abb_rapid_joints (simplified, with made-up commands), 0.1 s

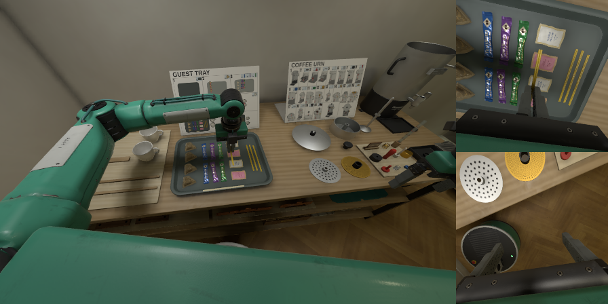R joints 74 98 -68 123 -85 94 -154, 379 -506 172, -1 0 -100, 0 -100 0, 110. L joints 81 24 -84 103 82 -94 91, 535 34 90, -1 0 -100, 22 -98 -1, 5. Torso joints 497. Base. Camera 130 5 563, 63 6 -77, 9 -100 0
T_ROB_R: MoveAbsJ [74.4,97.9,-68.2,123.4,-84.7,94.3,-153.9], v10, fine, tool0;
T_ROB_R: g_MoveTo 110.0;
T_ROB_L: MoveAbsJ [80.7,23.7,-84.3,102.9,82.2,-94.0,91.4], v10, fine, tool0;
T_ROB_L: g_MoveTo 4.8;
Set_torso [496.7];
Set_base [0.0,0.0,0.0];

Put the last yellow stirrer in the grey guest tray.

T_ROB_R: MoveAbsJ [74.4,97.9,-68.1,123.4,-84.7,94.3,-153.9], v10, fine, tool0;
T_ROB_L: MoveAbsJ [80.2,17.4,-86.2,95.8,80.6,-91.7,90.8], v300, fine, tool0;
T_ROB_L: g_MoveTo 0.0;
Set_base [0.1,0.0,0.0];
